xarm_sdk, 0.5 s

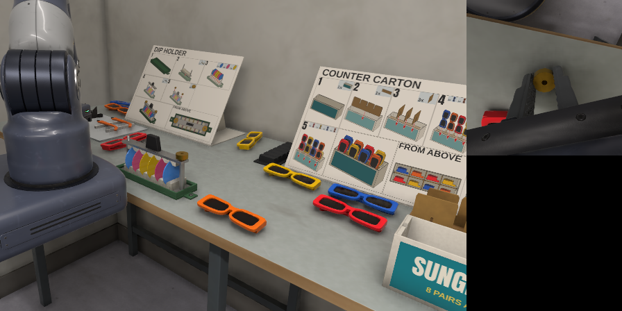R 248 278 819, 0 1 -100, -49 87 1, 25. Base. Camera -250 -661 1180, 75 56 -35, 62 -79 5
arm.set_servo_cartesian([247.7, 278.3, 818.7, 179.6, 0.2, -150.5])
arm.set_gripper_position(194)
base.move(0.0, 0.0, 0.0)

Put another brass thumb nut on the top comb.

arm.set_servo_cartesian([248.5, 273.1, 914.7, 179.6, 0.0, -151.0])
arm.set_gripper_position(0)
base.move(0.0, 0.1, 0.0)
